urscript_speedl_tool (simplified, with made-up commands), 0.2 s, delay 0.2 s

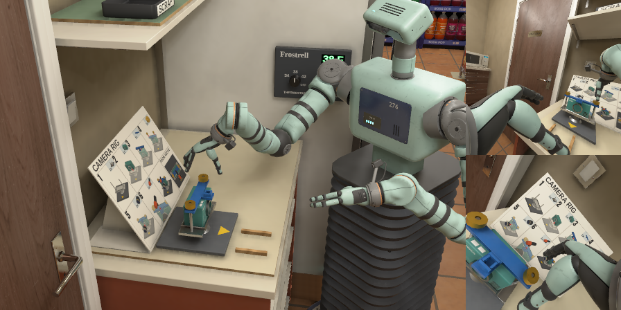R -94 768 1326, 0 100 1, -98 0 20, 81, tips 13 -10 103, 17 88 105, 3 89 105. L 236 769 1174, -73 45 52, 65 25 71, 81, tips 13 10 103, 18 -89 104, 3 -89 105. Base. Camera 952, 0 48 88, 100 1 0

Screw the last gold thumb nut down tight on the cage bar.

right: speedl(in_tool([-0.002, -0.003, 0.011, 0.00, 0.03, -1.05]), a=5)
right: rq_move(83)
right: set_thumb([0.001, 0.031, 0.000])
right: set_index([-0.004, -0.015, 0.002])
right: set_middle([0.000, -0.033, 0.000])
left: speedl(in_tool([0.001, 0.001, 0.001, 0.00, 0.00, 0.00]), a=5)
left: rq_move(0)
left: set_thumb([0.000, 0.000, 0.000])
left: set_index([0.000, 0.000, 0.000])
left: set_middle([0.000, 0.000, 0.000])
set_base([0.000, 0.000, 0.00])
